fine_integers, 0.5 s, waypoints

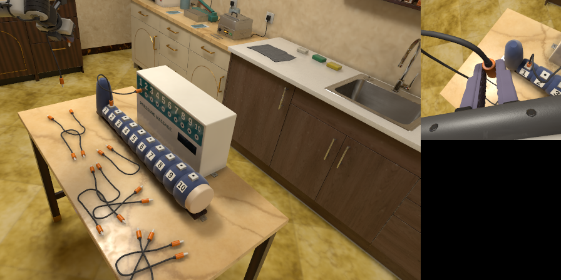R 660 238 1239, 51 54 -67, 72 -69 -1, 14. Base. Camera 281 -960 1687, 58 56 -59, 75 -64 13
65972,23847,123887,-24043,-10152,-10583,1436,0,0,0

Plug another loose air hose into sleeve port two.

65968,23844,123898,-24036,-10145,-10585,0,-7,19,-3
